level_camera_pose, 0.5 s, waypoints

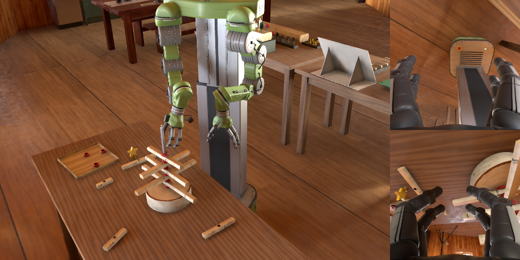R -173 952 1617, -32 94 -15, 42 0 -91, 39, tips 19 -28 146, 18 27 147, -18 27 146, -18 -27 147. L 85 1041 1754, 0 100 0, -89 0 46, 126, tips 18 74 147, 18 -74 147, -18 -74 147, -18 74 147. Base. Camera 1131, -3 48 88, 100 6 0
R457738654468594485542500409039t500500500i500500500m500500500r500500500 L521760688500600500411500546126t500500500i500500500m500500500r500500500 B500500500

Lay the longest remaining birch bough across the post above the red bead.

R429765689498600499555501416039t500499500m500499500 L521760689500600500411500546126
